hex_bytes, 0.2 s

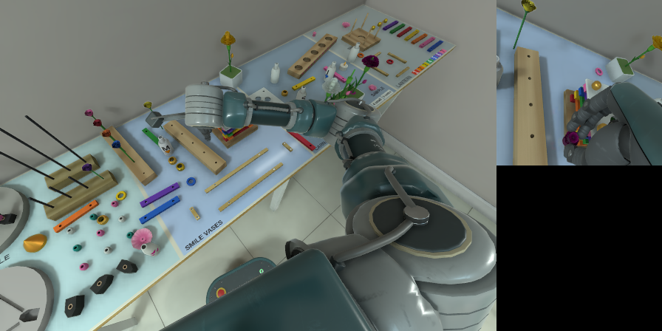R -122 475 381, 0 100 0, -24 0 97, 13, tips 15 32 125, 24 60 127, 7 58 125, -10 41 62, -21 40 56. Base. Head -26 60. Camera 619, 0 87 49, 100 0 0

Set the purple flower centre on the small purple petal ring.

5E69107627EB80C946FFF800800800800800800800800800800800800800800800800800800800800
